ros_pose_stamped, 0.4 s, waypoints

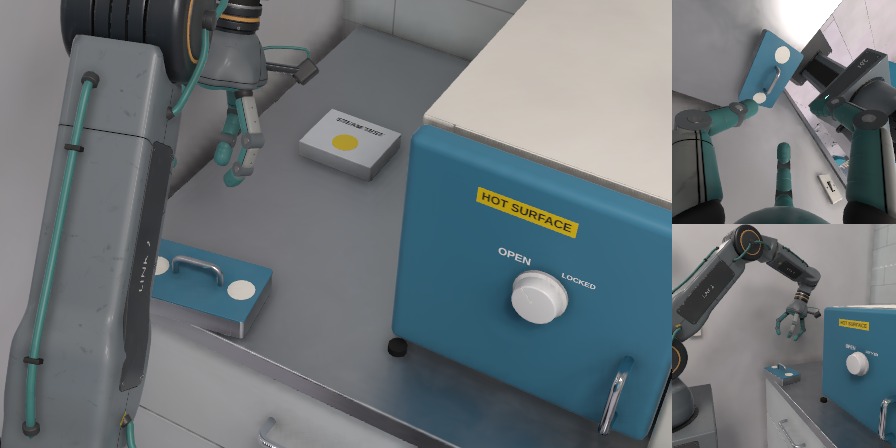R 490 162 179, -41 -6 -91, -89 -18 41, 66, tips 0 -41 143, 36 21 143, -36 20 143. Camera -285 -407 930, 67 35 -66, 50 -87 4
pose: {position: {x: 0.4904, y: 0.1619, z: 0.1785}, orientation: {x: 0.754, y: -0.622, z: -0.143, w: 0.155}}
gripper: {position: 0.0662}
thumb: {thumb_x: 0.0000, thumb_y: -0.0407, thumb_z: 0.1433}
index: {index_x: 0.0357, index_y: 0.0206, index_z: 0.1434}
middle: {middle_x: -0.0360, middle_y: 0.0205, middle_z: 0.1434}

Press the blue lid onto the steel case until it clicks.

finished: true
